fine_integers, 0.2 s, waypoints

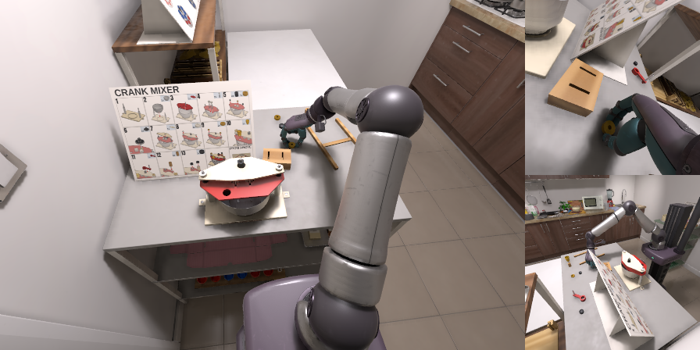R 645 -44 15, 0 0 -100, 39 92 0, 21, tips 15 29 124, 23 66 125, 6 63 125, -10 40 59, -21 40 54. Base. Camera 18 144 634, 62 -7 -78, -11 -99 0
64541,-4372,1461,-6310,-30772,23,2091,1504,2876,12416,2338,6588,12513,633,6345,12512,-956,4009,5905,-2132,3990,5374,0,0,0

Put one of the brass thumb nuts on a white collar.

64178,-4167,3076,-6309,-30776,12,601,1513,3370,12314,2339,6311,12486,629,6233,12409,-965,4021,5850,-2131,4085,5287,4,-5,0
